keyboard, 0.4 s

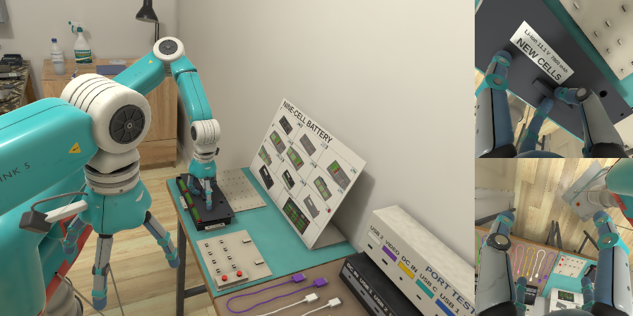R -120 370 314, 0 100 0, 6 0 100, 126, tips 0 -73 123, 72 0 123, 0 72 123, -72 0 123. L -43 651 822, 0 100 0, 92 0 40, 7, tips 0 10 122, 76 0 121, 0 -10 122, -76 0 122. Base. Camera 699, 6 53 85, 99 -11 0

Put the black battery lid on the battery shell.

L> a10 f5 s2 x7
